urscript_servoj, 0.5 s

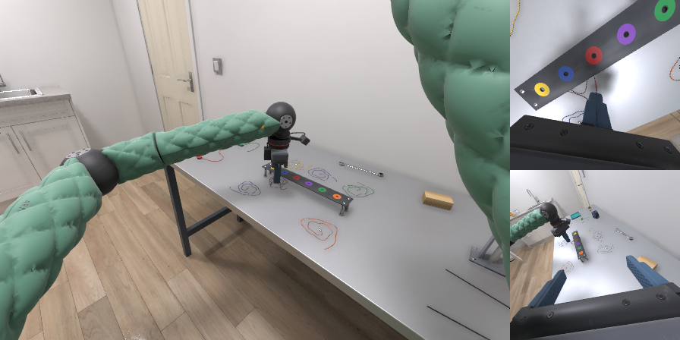R joints 133 -11 103 135 95 116 -141, 513 -492 239, 75 51 -42, 53 -84 -9, 110. L joints 87 20 -79 94 -93 100 -17, 778 -70 49, 0 0 -100, -100 0 0, 0. Torso joints 475. Camera 153 -1 439, 87 1 -49, 1 -100 0
servoj([2.3192, -0.1969, 1.8016, 2.3573, 1.6574, 2.0194, -2.4559]) # right
rq_move(0) # right
servoj([1.5117, 0.3454, -1.3802, 1.6347, -1.6268, 1.7439, -0.2912]) # left
rq_move(255) # left
set_torso([0.475])

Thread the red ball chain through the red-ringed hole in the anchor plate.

servoj([2.3208, -0.1988, 1.8001, 2.3559, 1.6565, 2.0193, -2.4514]) # right
servoj([1.5363, 0.3470, -1.3648, 1.6298, -1.5946, 1.7507, -0.2926]) # left
set_torso([0.472])
